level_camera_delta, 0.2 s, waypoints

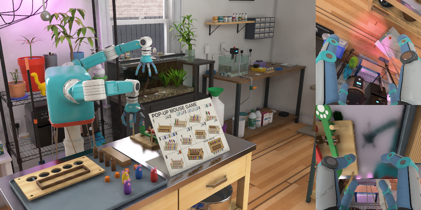R -145 574 1526, -1 100 2, -100 -1 9, 65, tips 0 -40 123, 39 0 123, 0 39 123, -39 0 123. L -87 399 2070, 0 100 0, 35 0 -94, 126, tips 0 73 123, 73 0 123, 0 -73 123, -73 0 123. Base. Camera 1625, -1 29 96, 100 2 0

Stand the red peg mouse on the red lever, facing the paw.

R481502450499501500501t500500500i500500500m500500500r500500500 L500500500 B500500500
